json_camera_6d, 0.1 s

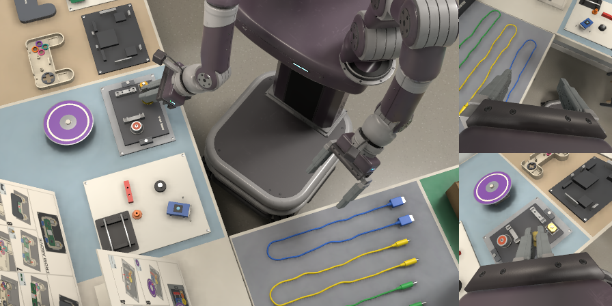R -199 -144 1660, -73 15 67, 20 -89 41, 12. L 218 73 1522, -54 68 49, -59 -72 36, 94. Base. Camera 1521, 4 -40 -92
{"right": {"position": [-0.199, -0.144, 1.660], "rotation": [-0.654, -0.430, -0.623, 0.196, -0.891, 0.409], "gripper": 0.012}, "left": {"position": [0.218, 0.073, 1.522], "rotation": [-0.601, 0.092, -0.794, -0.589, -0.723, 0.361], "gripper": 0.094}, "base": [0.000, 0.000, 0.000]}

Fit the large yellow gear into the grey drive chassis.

{"right": {"position": [-0.200, -0.144, 1.660], "rotation": [-0.655, -0.429, -0.622, 0.196, -0.891, 0.409], "gripper": 0.027}, "left": {"position": [0.218, 0.073, 1.522], "rotation": [-0.601, 0.092, -0.794, -0.589, -0.723, 0.362], "gripper": 0.094}, "base": [0.000, 0.000, 0.000]}
